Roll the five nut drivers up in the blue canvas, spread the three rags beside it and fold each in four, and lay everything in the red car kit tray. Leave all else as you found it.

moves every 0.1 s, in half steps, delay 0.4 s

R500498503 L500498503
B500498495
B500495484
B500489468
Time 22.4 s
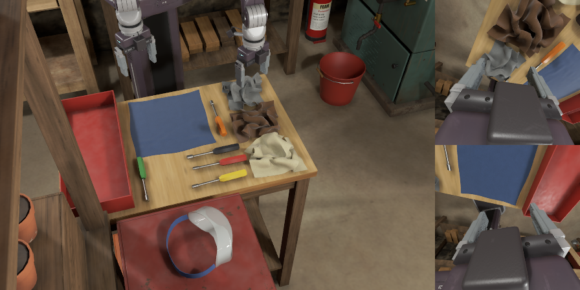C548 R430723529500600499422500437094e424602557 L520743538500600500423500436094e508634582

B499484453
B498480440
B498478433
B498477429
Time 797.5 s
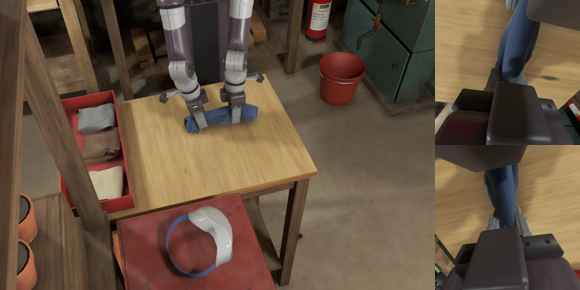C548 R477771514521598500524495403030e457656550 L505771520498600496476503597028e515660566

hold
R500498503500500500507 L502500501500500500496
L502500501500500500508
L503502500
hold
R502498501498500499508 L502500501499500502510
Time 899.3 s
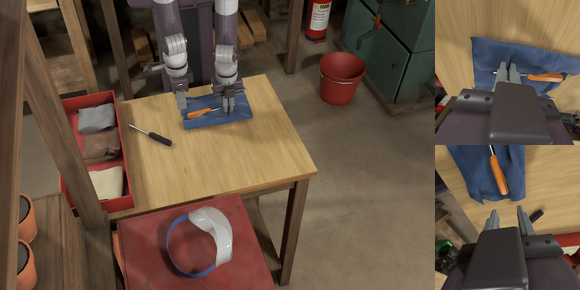C548 R461752519500600501523501403041e449632545 L500768528502600501403502477008e502647555

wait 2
L500502500500500500497
hold
L500500503500500500505
hold
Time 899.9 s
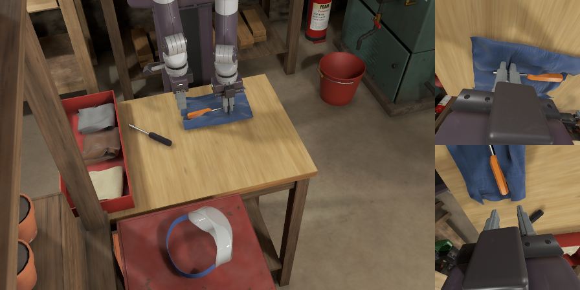C548 R461752519500600501523501403041e449632545 L500767528502600501403502477008e502647555

L500500503500500500497
hold
hold
hold
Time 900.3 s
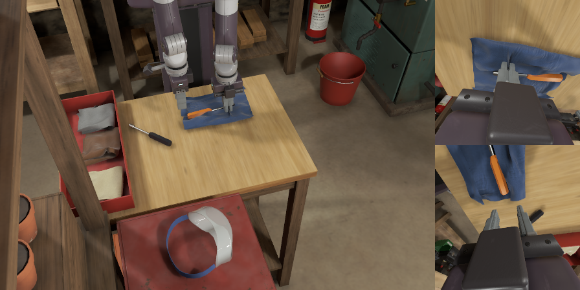C548 R461752519500600501523501403041e449632545 L500767528502600501403502477004e502647555

L500502500
L500502500500500500504
L500500503
hold
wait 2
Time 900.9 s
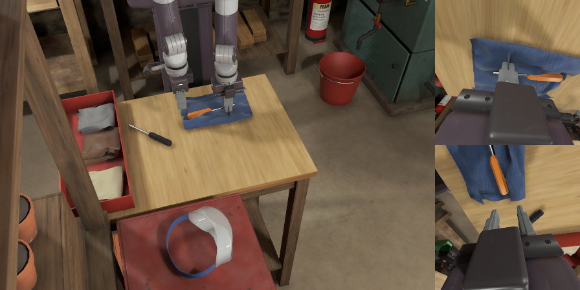C548 R461752519500600501523501403041e449632545 L500768528502600501403502477002e502647555

hold
L500494500
L500486497
L500478494
L501476493
L501476490
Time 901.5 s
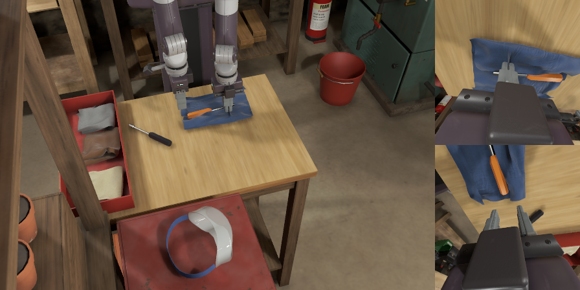C548 R461752519500600501523501403041e449632545 L500767528502600501403502477002e502647555

L500478487
L499480483
L498482477
L499484473
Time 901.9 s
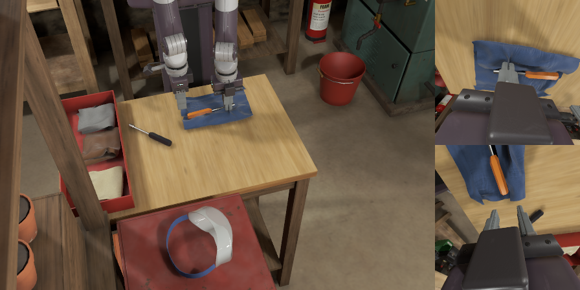C548 R461752519500600501523501403041e449632545 L500764527502600501403502477002e502644556

L499486470
L501490474
L500492482
L499494492
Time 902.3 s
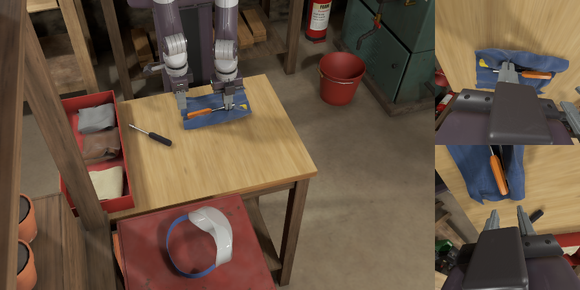C548 R461752519500600501523501403041e449632545 L500760523502600501403502477002e502642556

L500496497
hold
hold
hold
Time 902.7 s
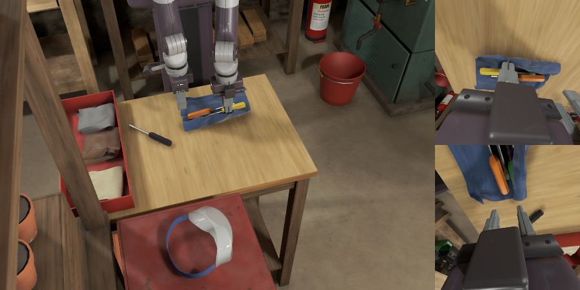C548 R461752519500600501523501403041e449632545 L500758517502600501403502477002e503644556

L502502494
L503504484502498501500
L507508477
L508510472502500501500
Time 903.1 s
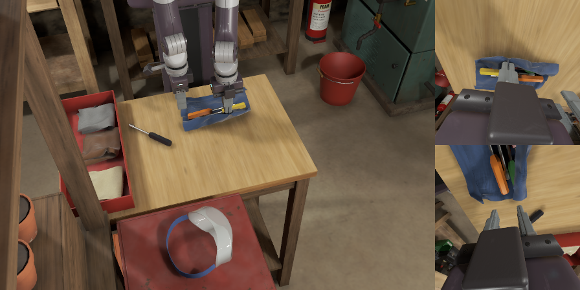C548 R461752519500600501523501403041e449632545 L500758516502600501403502477002e503644556

L506512474504500501500
L507514477504500501500
L507516480503500503500
L507520482504500501500
